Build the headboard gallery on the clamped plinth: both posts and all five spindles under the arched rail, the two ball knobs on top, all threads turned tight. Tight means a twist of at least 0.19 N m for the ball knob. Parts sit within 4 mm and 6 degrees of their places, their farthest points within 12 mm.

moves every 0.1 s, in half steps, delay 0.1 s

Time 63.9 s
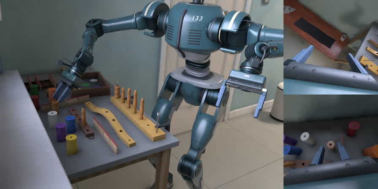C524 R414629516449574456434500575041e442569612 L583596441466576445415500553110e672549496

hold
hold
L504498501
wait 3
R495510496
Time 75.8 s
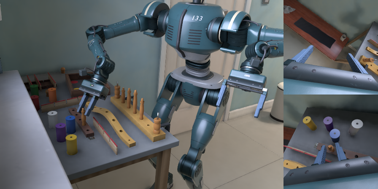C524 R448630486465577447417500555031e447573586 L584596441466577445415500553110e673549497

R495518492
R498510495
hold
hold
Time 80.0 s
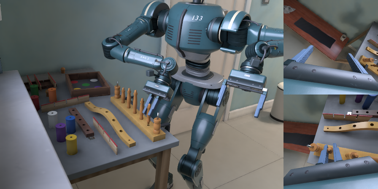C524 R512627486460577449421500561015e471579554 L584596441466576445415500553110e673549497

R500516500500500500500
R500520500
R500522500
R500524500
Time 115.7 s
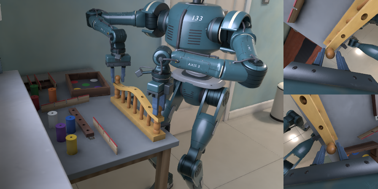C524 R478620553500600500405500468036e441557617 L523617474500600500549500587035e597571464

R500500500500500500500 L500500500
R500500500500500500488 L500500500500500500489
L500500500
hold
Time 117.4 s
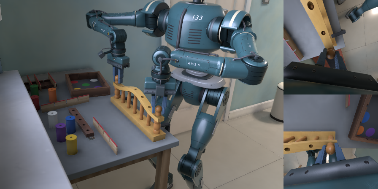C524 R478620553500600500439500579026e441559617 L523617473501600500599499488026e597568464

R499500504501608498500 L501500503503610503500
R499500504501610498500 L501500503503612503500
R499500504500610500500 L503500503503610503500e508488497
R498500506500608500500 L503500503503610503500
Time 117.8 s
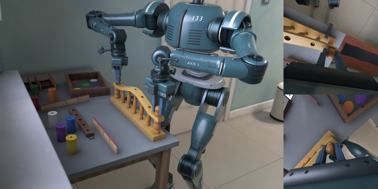C524 R478620553500600500516500599026e441560617 L523617473501600499559499419026e596567464

R498500506500608500500e500496504 L503500503503610503500
R498500506502610501500 L503500503503610503500
R499500508502608501500 L503500503504610501500
R499500508500608500500 L503500503504610501500
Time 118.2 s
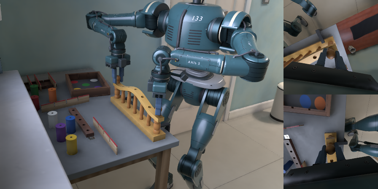C524 R478620552500600500583500556026e441560617 L523617473500600498482498402026e597565463

R499500508501608498500 L504500501504610501500e503492499
R501498509503610499500 L504500501502610501500
R501498509503610499500 L502500501502610501500
R503498510503608499500 L502500501502610501500
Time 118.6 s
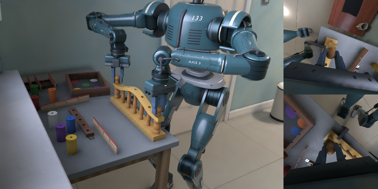C524 R477620552500600499598500478026e441561618 L523617473499600499416499446026e598564463

R503498508501608498500e500498504 L502500501502608501500e501490498
R503498508501610496500 L502500501502608501500
R505498508501608496500 L502500501501608503500
R506498507501608498500 L501500503501610503500
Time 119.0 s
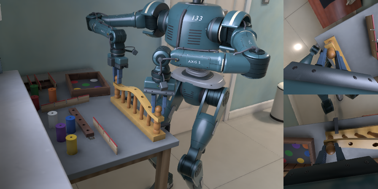C524 R477620552499600500551500414026e441562618 L523617473500600500403500525026e597562463

R506498507501606498500 L501500503501608503500
R507498505501596498500e500500504 L501500503503596503500e501492496
R505498504501582498500e499496502 L501500503503582503500
R505498504499548497500 L501500503503548503500
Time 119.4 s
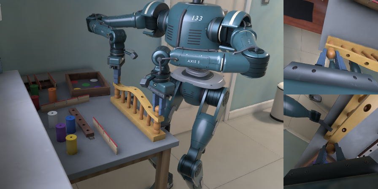C524 R477620553499600500475500403026e441563618 L523617473501600499449501586026e597561463

R506498502501516498500 L501500503503516503500
hold
hold
R502500501500500500500
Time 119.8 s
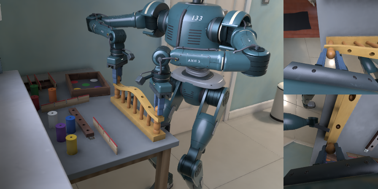C524 R477620553499600500454500411026e441563618 L523617473500600499469501595026e597561463

hold
hold
hold
R500500500500500500500
hold
hold
hold
R500500500500500500510 L501500503502500501510
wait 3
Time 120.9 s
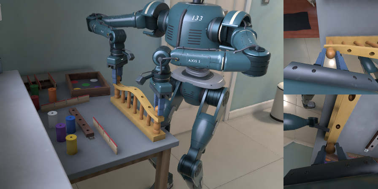C524 R477620553500600500454500411036e441563618 L523617474500600499469501595035e597561463

hold
R502500501500476500500 L500498500503478499500
R506498502501442498500 L500498500501446498500
R506498502501418498500 L500500500499418497500
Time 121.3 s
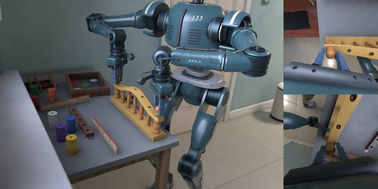C524 R477620553500600500460500408036e441563618 L523617474500600500463500593036e597561463

R502498501498402499500 L500500500498402499500
R500500500498394499500 L500500500498394499500e504502500
R500500500499392502500 L500500500499392497500
R500500500499392502500e499490497 L500500500501392498500
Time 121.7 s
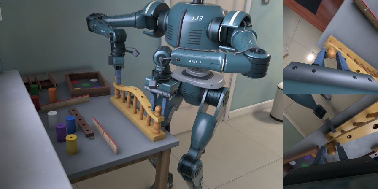C524 R478619553501600500529500404036e441563618 L523617474500600500412500547036e598562463

R500500500500390500500 L500500500501392498500
R498500499500392500500 L500500500499392497500
R498500499500392500500 L498500499499392497500
R499500502500392500500 L500500500499392497500e500500500
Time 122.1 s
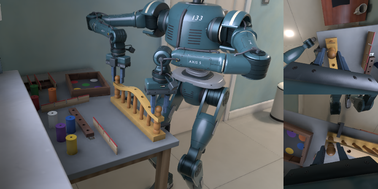C524 R478620553500600500589500455036e441561618 L523617474500600500405500469036e598564463

R500500500500392500500 L500500500499392497500
R500500500500392500500 L500500500499392497500
R500500500499390502500e498490499 L500500500499390497500
R500500500499392502500 L500500500499392497500
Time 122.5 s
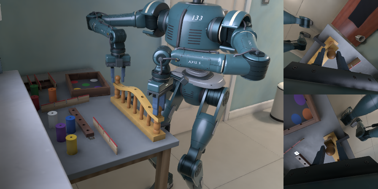C524 R478620553501600501594499534036e441561618 L523617474500600500458500409036e597565463

R500500500500392500500 L500500500498392499500
R500500500500392500500 L500500500498392499500e502506501
R500500500500390500500 L500500500501390498500
R500500500500392500500 L500500500501392498500
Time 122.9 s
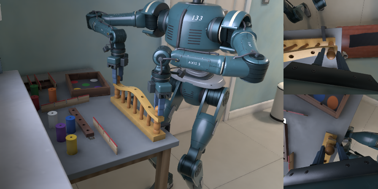C524 R478620553500600500539500592036e441560618 L523617474500600499537499407036e597566463

R500500500500392500500e500492500 L500500500499392497500e500504500
R500500500500390500500 L500500500499392497500
R500500500500390500500 L500500500498392499500
R500500500500392500500 L500500500498390499500
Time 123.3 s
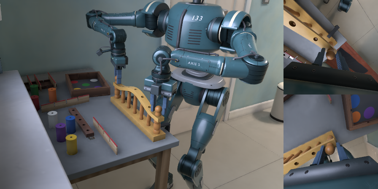C524 R478620553500600501460500592036e441558617 L523617474501600500593499463036e597568464

R500500500500392500500 L500500500501390498500e502504501
R500500500500392500500 L500500500501392498500
R500500500498392499500e499488502 L501500498499392497500
R500500500498398499500 L500500500499400497500
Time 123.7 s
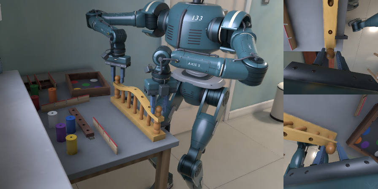C524 R478620553500600501406500533036e441558617 L523617474500600500590500543036e597569464

R500498500500408500500 L500500500498410499500
R500500500500438500500 L500500500500438500500
R500500500500474500500 L500500500500472500500
hold
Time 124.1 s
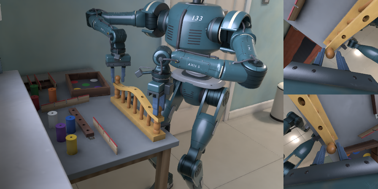C524 R478619553500600500405500470036e440557617 L523617474500600500547500588036e597572465

R500500500500500500488 L500500500500500500488
hold
R500502500 L500502500
hold
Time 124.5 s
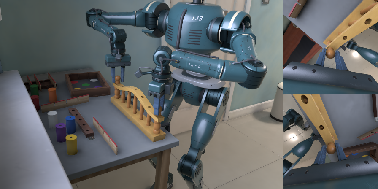C524 R477619553500600500405500468027e441557617 L523617473500600500544500590027e597572465

hold
R502502501500522500497 L501502503500522500497
R504502501500554500500 L501502503502556501500
R502502501500582500500 L501502503502584501500e499488497
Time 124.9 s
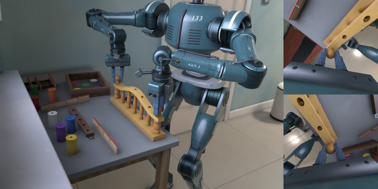C524 R477619553500600500402500479026e440557617 L523617473500600500554500584026e597572465

R502502501500600500500 L501502503501600503500
R502502501500608500500 L501502503501608503500
R501502503500608500500 L501502503501610503500
R499502502500610500500e500500500 L501502503501610503500e501490498
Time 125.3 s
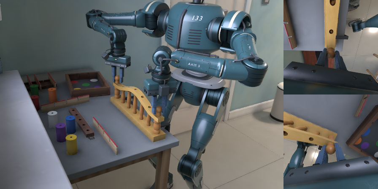C524 R478620553500600500413500550026e441558618 L523617473500600500597500526026e597570464

R499502502501610498500 L501502503501610503500
R499502502501610498500 L503502503501612503500
R499502504500610500500 L503502503501610503500e505492498
R499502504500612500500 L503502503503610503500
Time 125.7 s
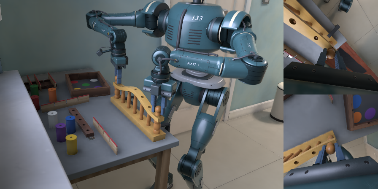C524 R478620553500600500477500597026e441559617 L523617473501600499585499447026e597568464

R499502504501610498500 L503502503503610503500
R498502506501610498500e500500504 L503502503503610503500e510490497
R498502506502610501500 L503502503503612503500
R497502507502610501500 L503502503504612501500
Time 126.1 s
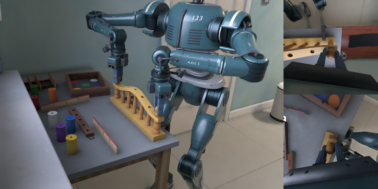C524 R478620552500600500555500583026e441560617 L523617473500600499520499402026e597566463

R499502508503610499500 L503502503504610501500
R499502508503610499500 L503502503504610501500
R501502509503610499500e500500504 L504502501504610501500e501490498
R501502509503610499500e500500504 L504500501504610501500
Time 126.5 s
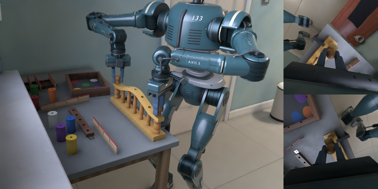C524 R477620552500600499599500517026e441561617 L523617473499600499442499419026e597565463

R503500510503610499500e500504504 L504500501502612501500
R503500510501610496500e502504505 L504500501502610501500
R503500510501610496500e502504507 L504500501502610501500
R505500508501608498500e500502504 L502500501502610501500
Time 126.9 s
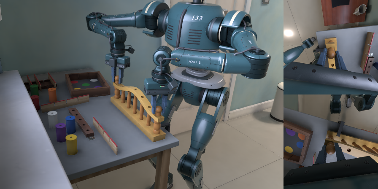C524 R477620552499600500579500439026e441561618 L523617473499600500401499487026e598563463

R505500508501610498500e500502504 L502500501499610502500
R506500507501610496500e500506504 L502500501501610503500
R506500507501608496500e500506504 L501500503501608503500
R506500507499602497500e502506505 L501500503501602503500
